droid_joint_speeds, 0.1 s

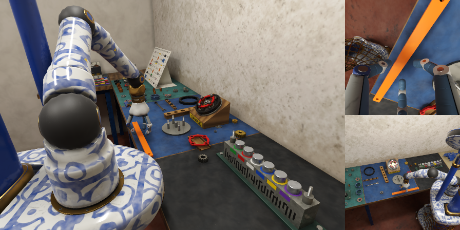R joints -107 53 -32 95 37 43 38, 111 491 46, 0 -1 -100, 94 33 0, 54, tips 0 -35 147, 30 17 146, -30 17 146. Torso joints 578. Base. Camera 262 -371 509, 0 91 -41, 100 -2 -4

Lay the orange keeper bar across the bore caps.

[0.02, 0.11, 0.03, 0.02, 0.13, -0.11, -0.10, 0.66, 0.000, 0.000, 0.000, 0.000, 0.000, 0.000, 0.010, 0.000, 0.000, 0.000, 0.000, 0.000, 0.00]
